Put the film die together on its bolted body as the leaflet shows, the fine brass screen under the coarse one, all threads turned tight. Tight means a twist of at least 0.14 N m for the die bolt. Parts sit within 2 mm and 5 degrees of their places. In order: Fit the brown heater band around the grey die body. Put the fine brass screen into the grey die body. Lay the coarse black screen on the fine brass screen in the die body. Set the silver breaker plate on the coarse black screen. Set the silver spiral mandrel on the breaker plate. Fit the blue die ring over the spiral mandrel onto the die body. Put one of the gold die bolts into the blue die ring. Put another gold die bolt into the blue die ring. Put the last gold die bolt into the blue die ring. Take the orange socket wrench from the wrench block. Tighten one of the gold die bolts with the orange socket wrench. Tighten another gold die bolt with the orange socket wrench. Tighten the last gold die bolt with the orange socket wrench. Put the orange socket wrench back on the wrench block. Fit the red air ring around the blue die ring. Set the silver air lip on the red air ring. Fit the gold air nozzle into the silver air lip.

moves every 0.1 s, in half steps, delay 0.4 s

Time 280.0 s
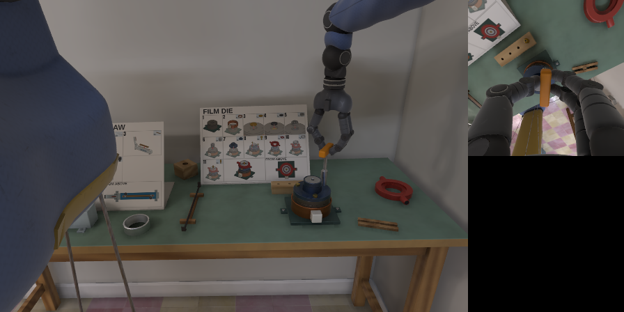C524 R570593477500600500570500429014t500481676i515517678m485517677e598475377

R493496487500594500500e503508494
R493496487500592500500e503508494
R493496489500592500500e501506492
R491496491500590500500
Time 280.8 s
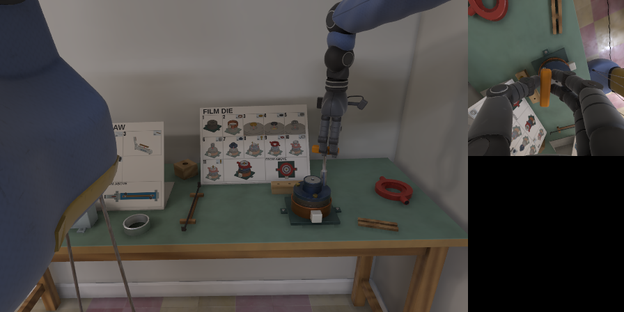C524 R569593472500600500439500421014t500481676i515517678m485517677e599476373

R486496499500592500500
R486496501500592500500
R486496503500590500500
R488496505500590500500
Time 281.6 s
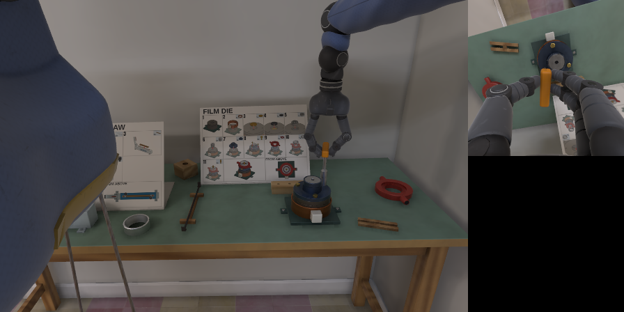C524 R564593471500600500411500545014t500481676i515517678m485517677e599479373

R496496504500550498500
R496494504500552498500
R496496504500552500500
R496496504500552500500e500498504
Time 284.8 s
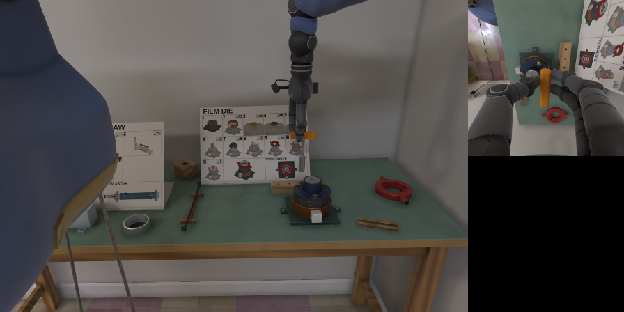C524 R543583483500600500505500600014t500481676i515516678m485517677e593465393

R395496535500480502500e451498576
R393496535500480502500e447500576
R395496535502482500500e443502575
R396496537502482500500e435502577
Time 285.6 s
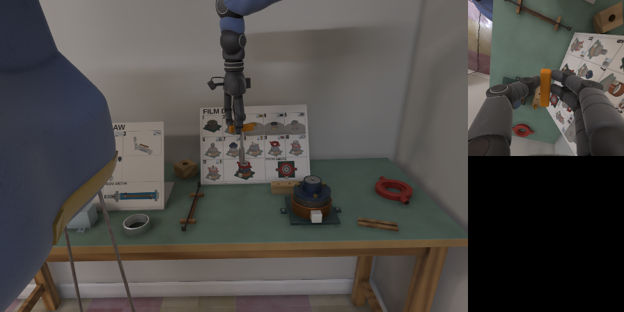C524 R493581499500600500473500596014t500481676i515516678m485517677e566459434

R411512558500480500500e416512567
R416516565500480500500e418516561
R421520571502480500500e417518557
R431524578502480500500e415520553
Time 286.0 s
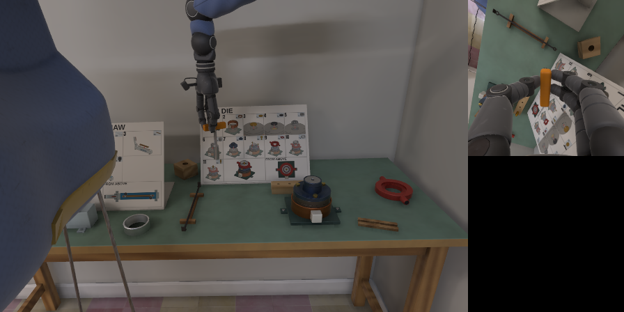C524 R471583509500600500458500591014t500481676i515516678m485517677e548460450

R441528577502482500500e418526547
R450530568502484500500e424526540
R459528555502486500500t500523490i500481492m500481493e439524531
R475526536504490500500e460522519
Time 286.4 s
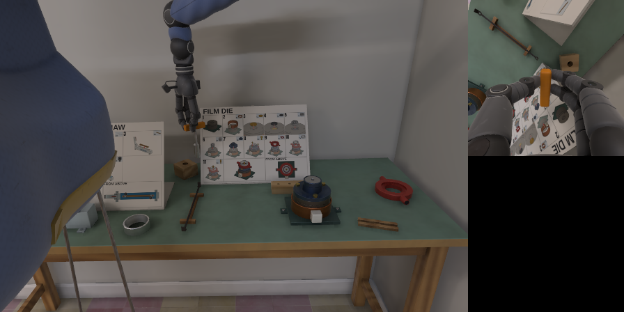C524 R453588525500600499445501583014t500481676i515516678m485517677e529463463

R489522515
R498510504502498500500
R498500500
R498496498
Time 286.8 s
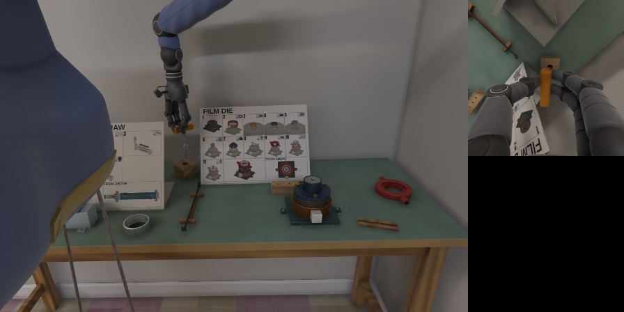C524 R442595539500600499435501576014t500481676i515516678m485517678e515468470

hold
R498498498
R496502496
R497506494
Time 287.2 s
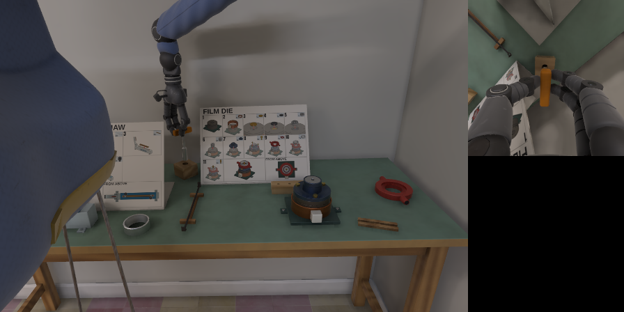C524 R442598540500600500434500575014t500480676i515516678m485517678e514469470

R496506496
R496506496
R496506496
R496508498
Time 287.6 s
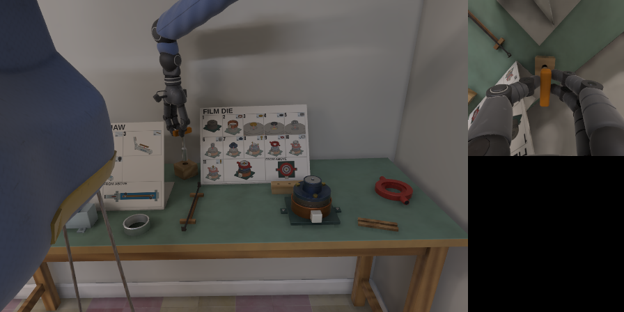C524 R441599540500600500434500575014t500480676i515516678m485517678e514470470

R498508498
R498508498
R498508498
R496508498
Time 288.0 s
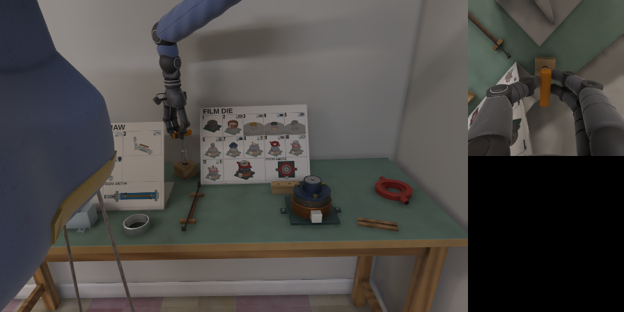C524 R441601539500600500434500575014t500480676i515516678m485517678e514471470

R496508498
R498506498
R498506498
R498508498
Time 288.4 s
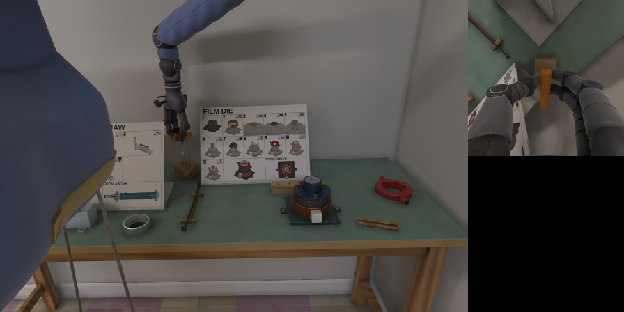C524 R441603539500600500434500575014t500480676i515516678m485517678e513473471

R496508498
R496508498
R496508498
R498508498
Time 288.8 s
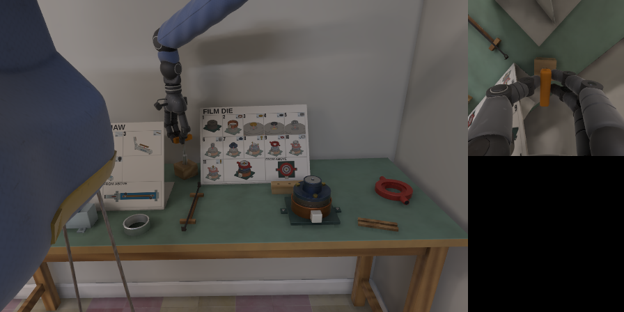C524 R441606539500600500434500575014t500480676i515516678m485517678e513475471

R498506498e492504503
R498506498
R498506498
R500510498
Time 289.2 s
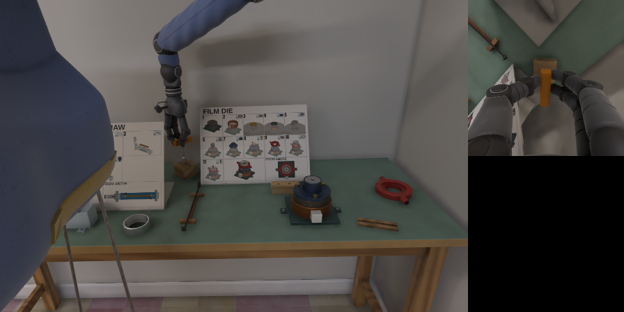C524 R441608539500600500434500575014t500480676i515516678m485517678e512477471

R498508498
R498508498
R498506498
R498506498
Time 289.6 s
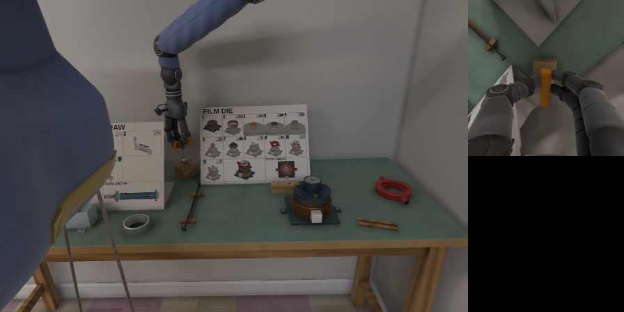C524 R441611539500600500434500575014t500480676i515516678m485517678e512477471

R498496498
hold
hold
hold
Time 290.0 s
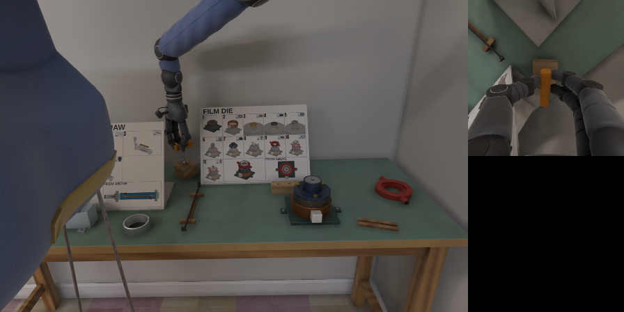C524 R441613539500600500434500575014t500480676i515516678m485517678e512479471

hold
Rm500480492
R498498498t500515494i500488495m500487495
Rt500504499i500497499m500497499
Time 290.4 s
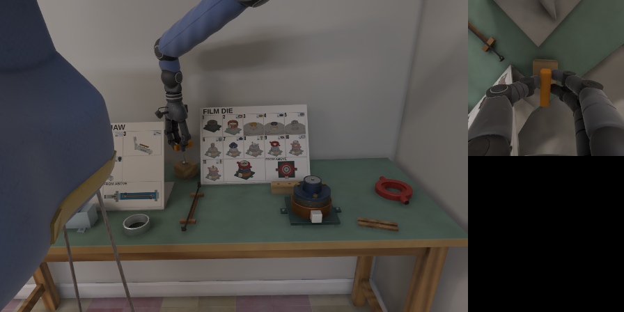C524 R441613539500600500434500575014t500480676i515516678m485517678e512479471

Rt500499500i500501500m500501500
Rt500498500i500502500m500502500
Rt500497500i500503500m500503500
Rt500495500i500506500m500506500
Rt500492500i500508500m500508500
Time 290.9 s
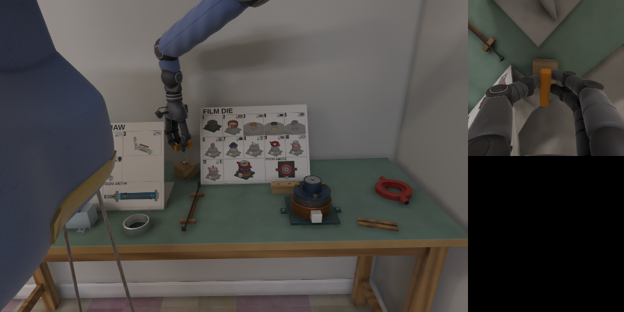C524 R441613539500600500434500575016t500479677i515518678m485518678e512479471

Rt500494500i500507500
Rt500498500
hold
R498490500
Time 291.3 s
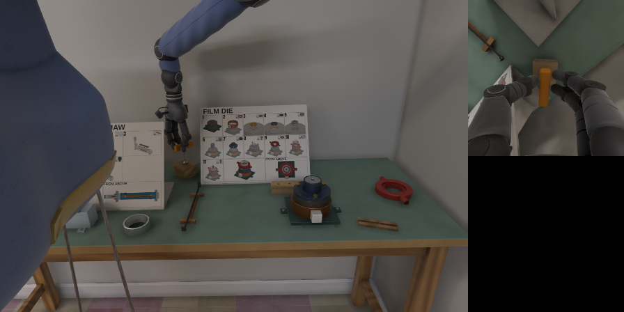C524 R441613539500600500434500575027t500473677i515523678m485523678e512479471

R498474500
R496462498
R496462498
R496470498
